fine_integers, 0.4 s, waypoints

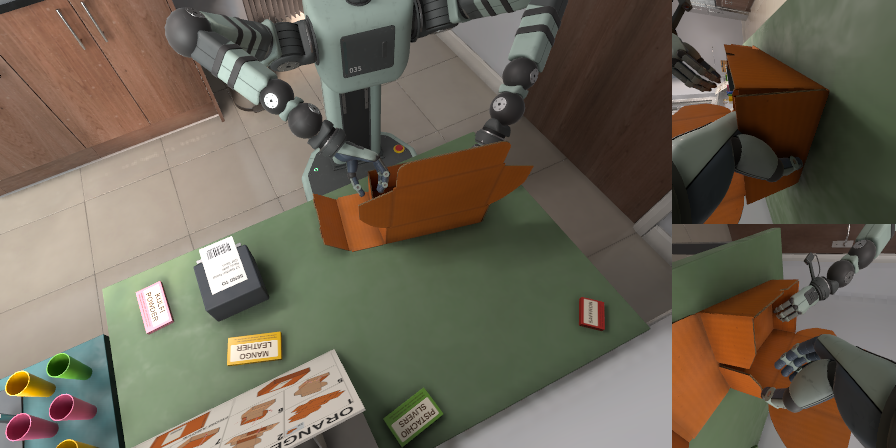R 529 -114 104, 67 3 -74, 4 100 8, 27, tips 12 19 105, 17 58 106, 3 58 105, -10 59 102. L 555 119 23, 58 3 -82, 1 100 4, 5, tips 12 -28 105, 17 -45 106, 4 -46 104, -11 -45 102. Base. Camera 1023 -252 821, -51 5 -86, 24 97 -9
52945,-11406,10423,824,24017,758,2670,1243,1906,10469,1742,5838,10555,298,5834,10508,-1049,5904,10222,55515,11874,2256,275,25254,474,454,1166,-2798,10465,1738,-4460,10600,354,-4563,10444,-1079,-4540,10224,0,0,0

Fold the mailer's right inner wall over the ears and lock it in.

53257,-14583,11557,953,26277,2788,2559,1221,1956,10474,1732,5873,10575,300,5841,10505,-1050,5860,10220,55539,12251,515,316,25172,568,0,1400,-4582,9859,1669,-3426,10202,367,-4330,10350,-1004,-4277,10090,1,2,1
